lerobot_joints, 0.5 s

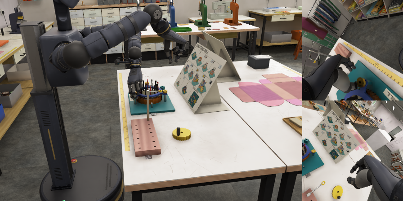R joints 130 68 -107 90 107 -73 -3, 547 -375 318, 0 0 -100, 91 42 0, 4, tips 15 33 125, 16 61 125, 6 43 74, -10 40 66, -21 39 59. L joints 100 6 -107 103 97 -34 -16, 387 -159 79, 16 -5 -99, 28 96 0, 38, tips 10 -18 124, 24 -71 125, 6 -71 126, -10 -40 66, -22 -39 60. Torso joints 633. Base. Camera 349 -1447 629, 8 91 -41, 99 -11 -3
{"right_j1.pos": 130.3, "right_j2.pos": 67.6, "right_j3.pos": -107.2, "right_j4.pos": 89.5, "right_j5.pos": 106.5, "right_j6.pos": -73.4, "right_j7.pos": -2.7, "right_grip.pos": 4, "right_thumb_x.pos": 15.0, "right_thumb_y.pos": 32.9, "right_thumb_z.pos": 124.7, "right_index_x.pos": 15.7, "right_index_y.pos": 60.8, "right_index_z.pos": 125.5, "right_middle_x.pos": 6.4, "right_middle_y.pos": 43.3, "right_middle_z.pos": 74.0, "right_ring_x.pos": -10.1, "right_ring_y.pos": 40.2, "right_ring_z.pos": 65.8, "right_little_x.pos": -21.2, "right_little_y.pos": 39.5, "right_little_z.pos": 59.3, "left_j1.pos": 100.3, "left_j2.pos": 6.5, "left_j3.pos": -107.2, "left_j4.pos": 102.5, "left_j5.pos": 97.0, "left_j6.pos": -34.2, "left_j7.pos": -16.3, "left_grip.pos": 39, "left_thumb_x.pos": 9.8, "left_thumb_y.pos": -18.2, "left_thumb_z.pos": 124.2, "left_index_x.pos": 23.5, "left_index_y.pos": -70.7, "left_index_z.pos": 124.9, "left_middle_x.pos": 6.4, "left_middle_y.pos": -71.4, "left_middle_z.pos": 125.5, "left_ring_x.pos": -10.3, "left_ring_y.pos": -40.3, "left_ring_z.pos": 66.2, "left_little_x.pos": -21.7, "left_little_y.pos": -38.7, "left_little_z.pos": 59.7, "t1.pos": 632.6, "forward.pos": 0.0, "left.pos": 0.0, "turn_left.pos": 0.0}

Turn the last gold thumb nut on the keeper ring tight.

{"right_j1.pos": 130.2, "right_j2.pos": 67.5, "right_j3.pos": -107.2, "right_j4.pos": 89.6, "right_j5.pos": 106.5, "right_j6.pos": -73.4, "right_j7.pos": -2.5, "right_grip.pos": 5, "right_thumb_x.pos": 15.0, "right_thumb_y.pos": 32.3, "right_thumb_z.pos": 124.8, "right_index_x.pos": 15.0, "right_index_y.pos": 61.2, "right_index_z.pos": 125.5, "right_middle_x.pos": 6.4, "right_middle_y.pos": 43.2, "right_middle_z.pos": 74.0, "right_ring_x.pos": -10.2, "right_ring_y.pos": 40.8, "right_ring_z.pos": 65.0, "right_little_x.pos": -21.5, "right_little_y.pos": 39.6, "right_little_z.pos": 58.7, "left_j1.pos": 103.0, "left_j2.pos": 7.6, "left_j3.pos": -109.4, "left_j4.pos": 108.8, "left_j5.pos": 92.0, "left_j6.pos": -31.4, "left_j7.pos": -8.5, "left_grip.pos": 34, "left_thumb_x.pos": 16.2, "left_thumb_y.pos": -23.6, "left_thumb_z.pos": 124.3, "left_index_x.pos": 23.5, "left_index_y.pos": -71.1, "left_index_z.pos": 124.9, "left_middle_x.pos": 6.4, "left_middle_y.pos": -71.3, "left_middle_z.pos": 125.6, "left_ring_x.pos": -10.3, "left_ring_y.pos": -40.3, "left_ring_z.pos": 66.4, "left_little_x.pos": -21.5, "left_little_y.pos": -39.0, "left_little_z.pos": 59.8, "t1.pos": 632.7, "forward.pos": 0.0, "left.pos": 0.0, "turn_left.pos": 0.0}
